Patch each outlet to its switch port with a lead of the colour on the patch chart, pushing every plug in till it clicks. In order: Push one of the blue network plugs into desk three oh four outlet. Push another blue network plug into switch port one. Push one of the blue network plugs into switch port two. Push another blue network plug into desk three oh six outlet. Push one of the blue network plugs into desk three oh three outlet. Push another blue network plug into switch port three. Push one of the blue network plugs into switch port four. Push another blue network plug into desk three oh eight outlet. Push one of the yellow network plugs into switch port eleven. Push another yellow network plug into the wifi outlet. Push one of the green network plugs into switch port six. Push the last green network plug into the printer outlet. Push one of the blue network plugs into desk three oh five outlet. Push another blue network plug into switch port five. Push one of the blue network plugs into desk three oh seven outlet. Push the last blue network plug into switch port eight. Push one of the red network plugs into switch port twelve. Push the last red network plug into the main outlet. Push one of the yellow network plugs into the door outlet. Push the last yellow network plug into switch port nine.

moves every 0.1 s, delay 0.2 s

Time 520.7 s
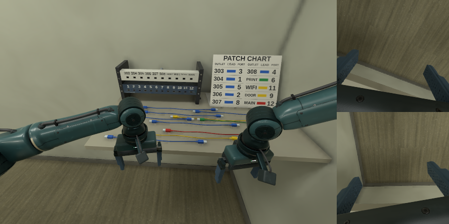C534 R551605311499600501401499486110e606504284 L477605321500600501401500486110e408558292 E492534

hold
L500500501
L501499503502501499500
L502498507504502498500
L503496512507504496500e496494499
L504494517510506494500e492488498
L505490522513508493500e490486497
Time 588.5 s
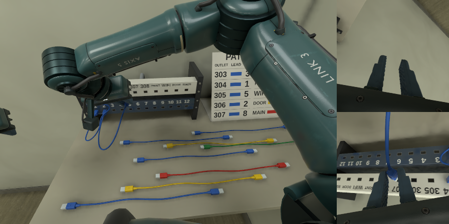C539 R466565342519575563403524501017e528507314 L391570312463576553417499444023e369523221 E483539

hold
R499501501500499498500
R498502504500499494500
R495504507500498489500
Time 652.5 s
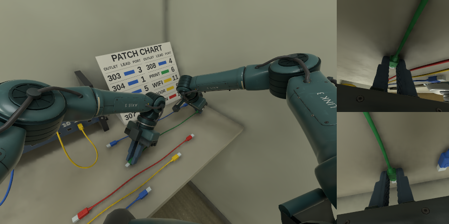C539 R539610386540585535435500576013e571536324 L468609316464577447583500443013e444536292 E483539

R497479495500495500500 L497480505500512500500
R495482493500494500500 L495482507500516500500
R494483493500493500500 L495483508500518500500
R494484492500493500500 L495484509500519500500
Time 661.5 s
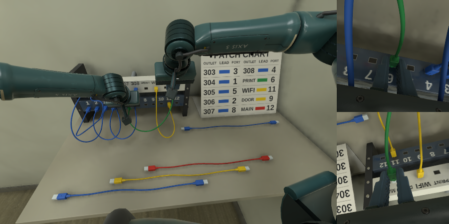C539 R503565358494585552400499491013e580514317 L459590370495577564400500491013e414521284 E483539

L500500497
L500500496
hold
hold
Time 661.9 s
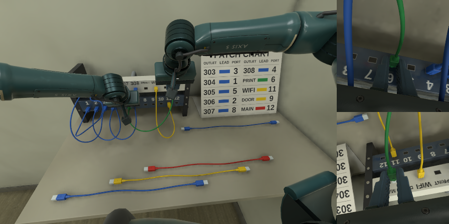C539 R503565357494586551400499491013e580513316 L459590369495576565400500491013e413520282 E483539

L500500496500500500510
hold
L500499497
L500500500
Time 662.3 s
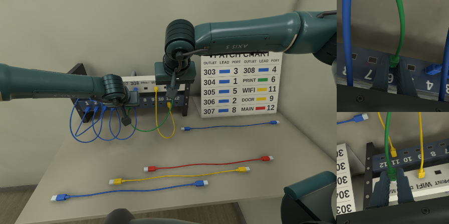C539 R503565357494585552400499491013e580513316 L459590368495576565400500492021e413520283 E483539

hold
L500497497
L501492492
L501484486500499500500
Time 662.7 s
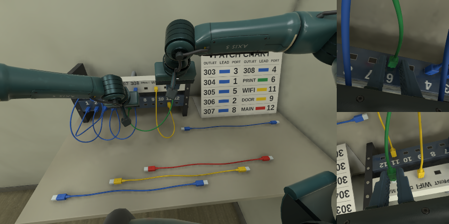C539 R503565357494585552400499491013e580513316 L459590368495576565400500491023e413520282 E483539

L501476480
L500469476500497500500
R499500500 L499464474500494500500
R494501500 L496464472499491500500
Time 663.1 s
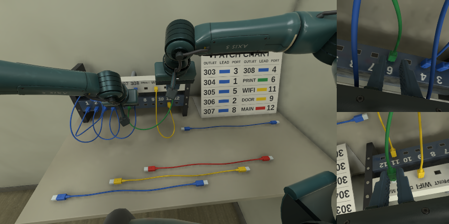C539 R503565357494585552400499491013e580513316 L459582361494576565400500490023e410513278 E483539

R487502500 L491466470499490500500
R475503500 L482476468500490500500
R464504500 L474488466500490500500e484483477
R459506501 L468498464500489500500
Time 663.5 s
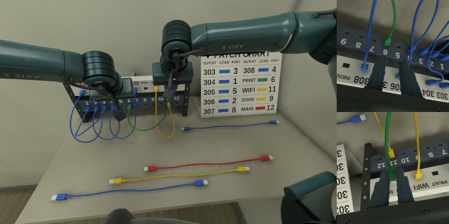C539 R499565358494586551400499491013e574513318 L457568349486576564402501478023e406503270 E483539

R460507503 L465502463499489500500
R468508506 L463505462499490501500
R477509508 L463505462500490501500
R488508509 L464506462500489500500
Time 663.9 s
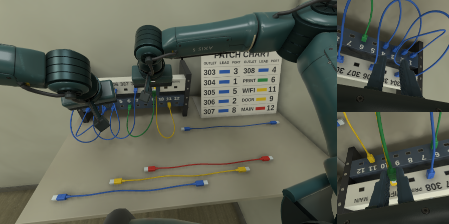C539 R483568358495586551400499491013e559514321 L444567334477576561407501464023e396500259 E483539

R496506508 L464505463499489500500e477502469
R499503505 L465505464499490500500e479503469
R500501502501500500500 L468504466499491500500e480505469
L475504474500493500500
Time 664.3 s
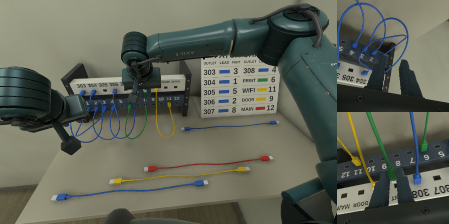C539 R479571362494586551400499491013e555516322 L428569319468576557413500451023e386501247 E483539

L483503483500495501500
L492502492499497501500
hold
hold
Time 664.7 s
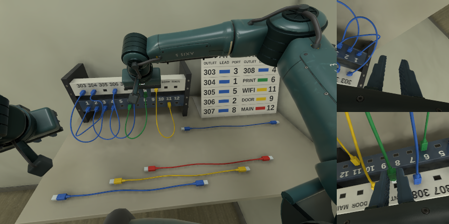C539 R478571362494585552400499491013e555516322 L419570309463576554417500444023e381503239 E483539

hold
hold
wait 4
R499500504
R498500507501500500500
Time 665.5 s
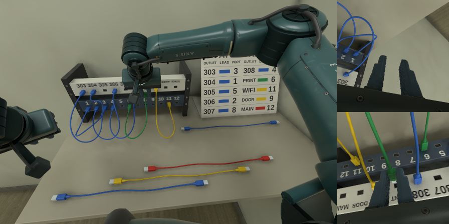C539 R479571362494585552400499491013e555516322 L419570309463576553418500443023e382503239 E483539

R498500509
R499500509
R500500508
R500500508
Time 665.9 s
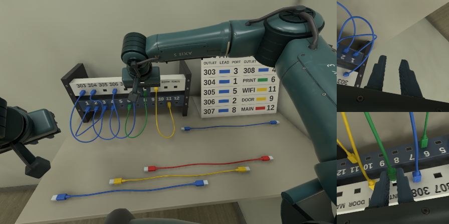C539 R478571365495585553400499491013e554516322 L419570309463576553418500443023e382503239 E483539

R499500508
R499500508
R499500509
R499501511 L500500501
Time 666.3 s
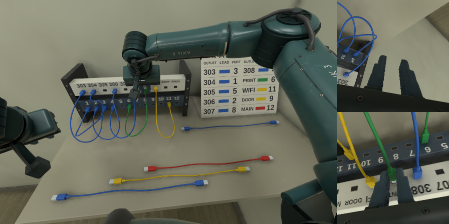C539 R478571368494585553400499491013e553517323 L419570309463576553418500443023e381503240 E483539

R499501513
R499501514
R499501514
R499501509
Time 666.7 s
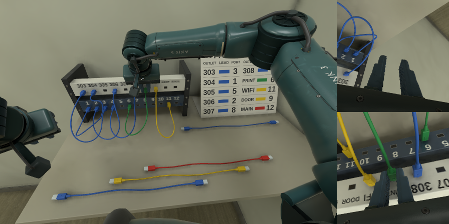C539 R477571371495586551400499491013e552518324 L419570309463576553418500443023e381503240 E483539

R500501504
R500501499
R500501498
hold
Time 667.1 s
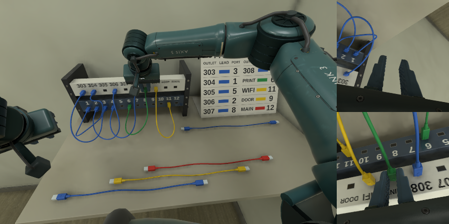C539 R478571370495585552400499491013e553518323 L419570309463576553418500443023e382503239 E483539

R500500498
hold
R500500498499499500510
L501503498500497500500
R500500497 L502506495500494499500
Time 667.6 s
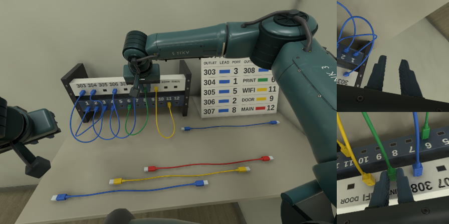C539 R478571370494585553400499491013e553517323 L419570309463576553418500443023e382503239 E483539

R501496496 L503511492499489499500
R501492493500501500500 L503515489498484499500
R503487486501502500500e503487495 L504517487498482499500
R506485480501504500500 L505518486498481498500
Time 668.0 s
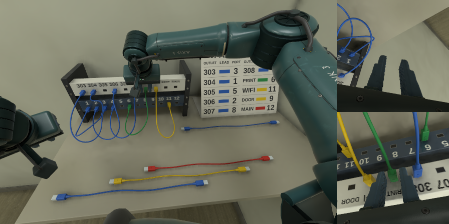C539 R478570369494585552401499490023e554517323 L420574307458577548425500434023e385502246 E483539

R512491475501509500500 L505519485499480498500
R517500474501513500500 L505519486499480498500
R520508473501516500500 L505519486498480498500e513504522
R521512472501518500500 L504519486498480498500e511504519
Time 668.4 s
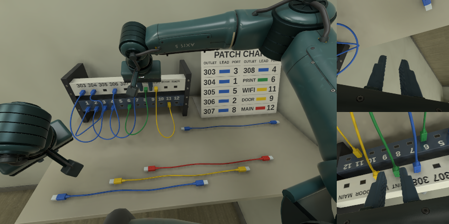C539 R481566360499584554400499499023e556511320 L422581301449579533446500416023e390503256 E483539

R522513472501520499500 L504519485499481498500
R522514472501520499500 L505519486500481497500
R522513472501519499500 L505519486499481497500
R523514472501519499500 L505519486499480497500
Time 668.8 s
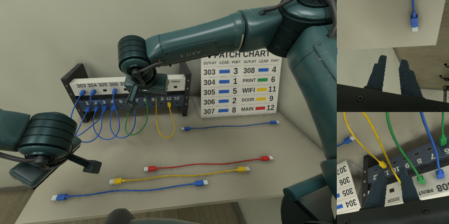C539 R490570349514583554403499525023e556510320 L424589295444581516472500404023e395507263 E483539

R522514472502519499500 L505519486500481498500
R522514472502520499500 L504517487500483498500
R522513472501520499500e494497499 L503513490500487498500
R522513473501519499500e493489495 L502508494500491499500
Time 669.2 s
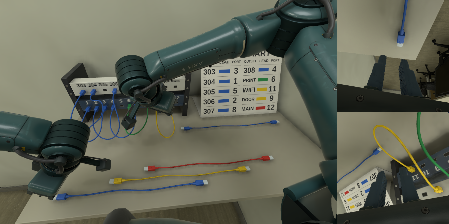C539 R499576337529581551413499550023e554511320 L426597289445584500499500400023e396512268 E483539

R522513472501519499500e492491496 L501504497
R521514472501520499500e493500500
R518516471501520499500e492506503 L500500500500500499500
R516518471501519499500e491509504
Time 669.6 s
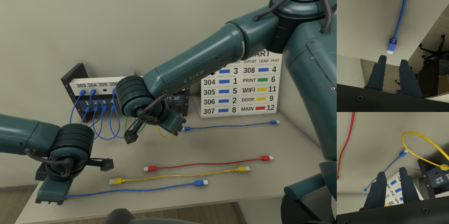C539 R508582325543580542431499572023e551509319 L427601287447584494511500401023e396514269 E483539

R515519471500519499500e490511504
R514520471500519498500
R513520471500520498500
R513520471500519499500
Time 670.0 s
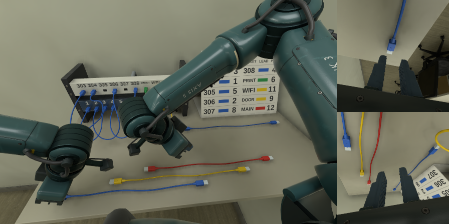C539 R515589313554579529453500588023e547513321 L427600287447585494511500401023e396514269 E483539

R513519471500518499500
R512518473500517499500
R509513480500514499500
R506509487500509499500
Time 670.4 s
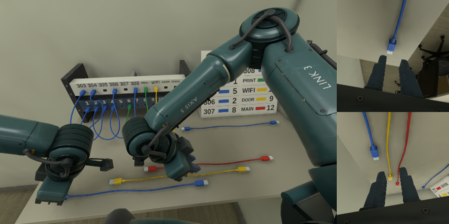C539 R520597301562577514478500598023e545519323 L427600287447585494511500401023e395514269 E483539

R503504494
R501502498500501500500
R500500500
hold
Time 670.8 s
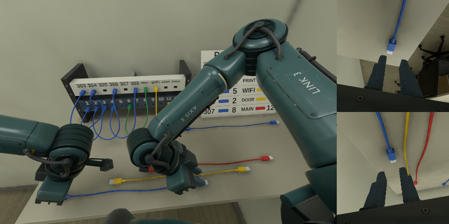C539 R522601296564576507489500599023e544521323 L427600287447585494511500401023e395514269 E483539

R500500500 L500501500
R500502500 L499503501
R501505501 L498505501
R502509502 L497509502500501500500
R502512502 L496512502
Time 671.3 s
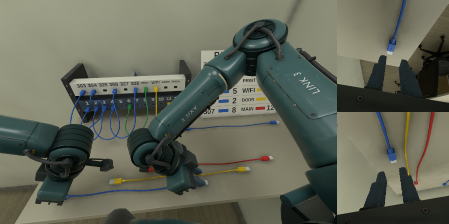C539 R523601296564577507489500599023e544522324 L426601287447585494511500401023e395515269 E483539

R502514502 L496514502
R502514502500501500500 L496515501
R502514501 L497514501
R501513500 L499513501e500512504
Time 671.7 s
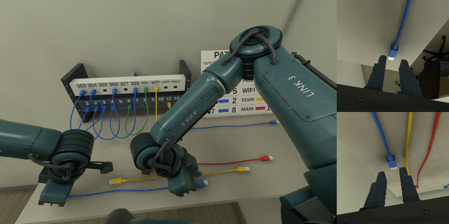C539 R523606297564577507490500599023e544525324 L425606288447585495510500400023e395518270 E483539

R500509500e496503500 L500509500e497513502
R500504500 L500505500e496511500
Le497506499
hold
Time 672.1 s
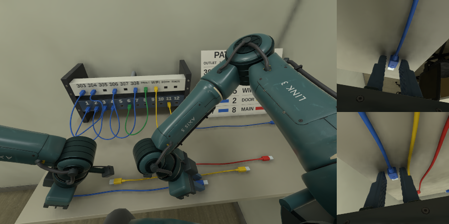C539 R524611297564576506490500600023e543527325 L424611288447585495510500400023e394522271 E483539

hold
R500502500500500500484 L500501500500501500484
hold
hold
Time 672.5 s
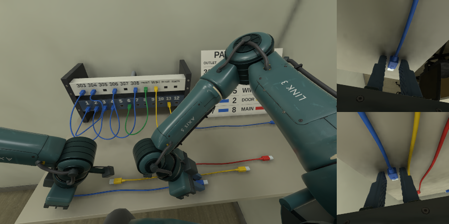C539 R524610297564576506490500600023e543527325 L424611288447585495510500400023e394523271 E483539

hold
R500501502
R500497502 L500497499
R499492503500499501500 L499491500
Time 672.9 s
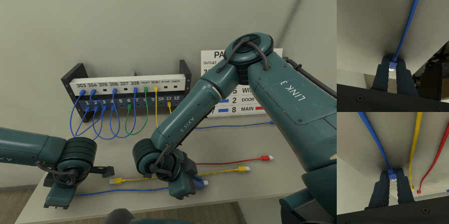C539 R524610297564576506491500600013e543527325 L424611289447585496509501400013e394523271 E483539

R495483504500496501500 L498483504500503500500
R490477507500493500500 L496477508500506500500
R482475513500489499500 L493475515500511500500
R475476519500485499500 L490475520500515500500
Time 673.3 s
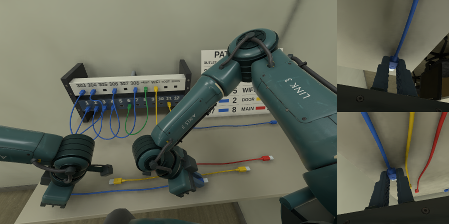C539 R522606298563577508487500599013e543523324 L424606289447585497506500400013e392519268 E483539

R470476522501482500500 L488476523500518500500
R469476523501481500500e486482492 L488476523500519500500
R470476523500481500500e484474487 L489476524500520500500
R470477523500480500500e486473486 L489476524500520500500
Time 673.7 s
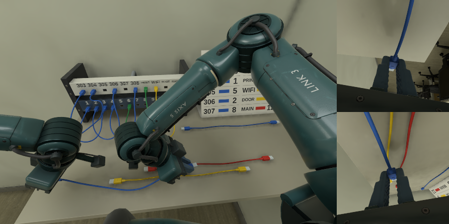C539 R512595306560577522465500594013e538516321 L420596297448585508484500401013e389513261 E483539

R469477523500480500500e490480488 L488477524500519500500
R469476523500481500500 L488477524501519500500
R469476523500481501500 L488477524501519500500
R470477522500481501500 L489477524500519500500
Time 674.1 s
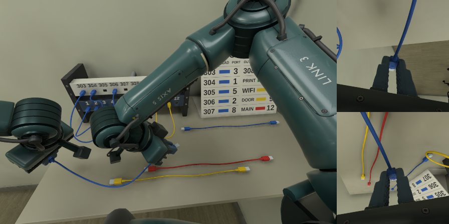C539 R499586316552577538441500580013e533508316 L415586307452585523457500410013e384510253 E483539

R468480522500481500500 L490479525500519500500
R466483523500480500500 L491482525500520500500
R464486523501480500500 L491486526500520500500e494501489
R464488523501481500500 L491489526500519500500e495501492
